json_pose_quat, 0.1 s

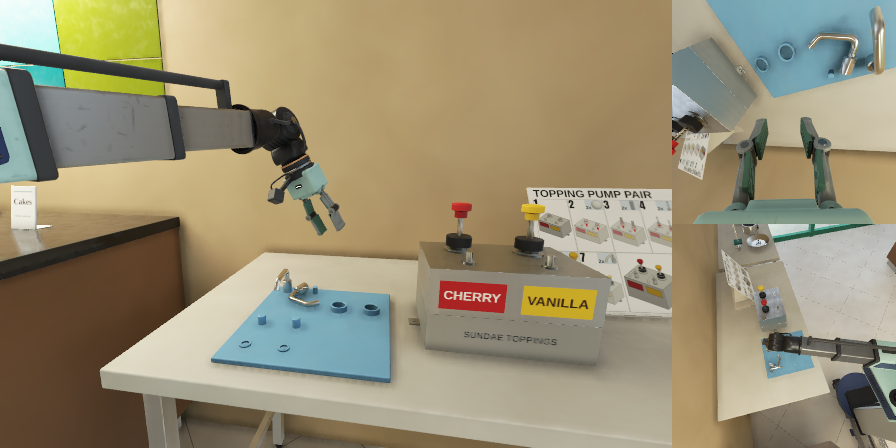R 382 705 967, 43 19 -88, -84 44 -32, 42. Base. Camera 507 38 1100, -16 97 -19, 99 16 1
{"arm": {"position": [0.382, 0.705, 0.967], "rotation": [0.239, -0.529, 0.813, -0.041], "gripper": 0.042}, "base": [0.000, 0.000, 0.000]}

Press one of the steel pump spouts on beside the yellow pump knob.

{"arm": {"position": [0.336, 0.712, 0.947], "rotation": [0.230, -0.707, 0.649, -0.162]}}
